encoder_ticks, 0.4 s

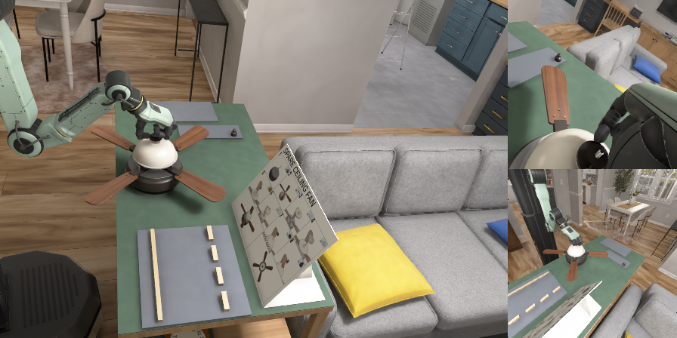R joints 22 2 133 19 -101 -10, 501 -77 181, 0 12 -99, 100 -1 0, 22, tips 22 28 129, 22 84 131, 8 53 80, -14 51 71. Torso joints 734. Base. Camera 172 -1248 1014, 43 68 -60, 89 -42 16
2304,2070,3559,2261,903,1933,22,22,28,129,22,84,131,8,53,80,-14,51,71,734,0,0,2048

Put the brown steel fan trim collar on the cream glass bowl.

2305,2080,3565,2266,887,1934,28,22,23,129,22,89,131,8,52,84,-14,49,75,734,0,0,2048
